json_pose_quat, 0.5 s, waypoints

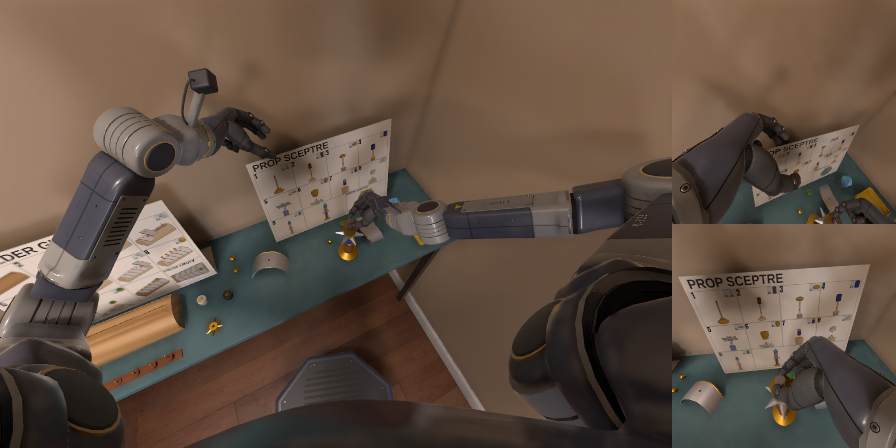R 477 -97 987, 4 61 -79, 100 -7 0, 4, tips 16 32 124, 16 58 125, 6 45 63, -10 43 56, -22 41 51. L 542 80 1208, 17 -68 -71, -97 -25 1, 54, tips 15 -12 124, 24 -81 126, 6 -82 125, -10 -40 66, -21 -39 59. Base. Camera 103 -9 1573, 53 -7 -85, -12 -99 0
{"right": {"position": [0.477, -0.097, 0.987], "rotation": [0.223, -0.692, -0.645, -0.236], "gripper": 0.004, "thumb": [0.016, 0.032, 0.124], "index": [0.016, 0.058, 0.125], "middle": [0.006, 0.045, 0.063], "ring": [-0.010, 0.043, 0.056], "little": [-0.022, 0.041, 0.051]}, "left": {"position": [0.542, 0.080, 1.208], "rotation": [0.235, 0.731, -0.567, 0.297], "gripper": 0.054, "thumb": [0.015, -0.012, 0.124], "index": [0.024, -0.081, 0.126], "middle": [0.006, -0.082, 0.125], "ring": [-0.010, -0.040, 0.066], "little": [-0.021, -0.039, 0.059]}, "base": [0.000, 0.000, 0.000]}

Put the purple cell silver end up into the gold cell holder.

{"right": {"position": [0.477, -0.097, 0.977], "gripper": 0.000, "thumb": [0.017, 0.043, 0.121], "index": [0.018, 0.047, 0.122], "ring": [-0.011, 0.043, 0.055], "little": [-0.021, 0.041, 0.052]}, "left": {"gripper": 0.055, "index": [0.024, -0.081, 0.125], "little": [-0.020, -0.038, 0.059]}}
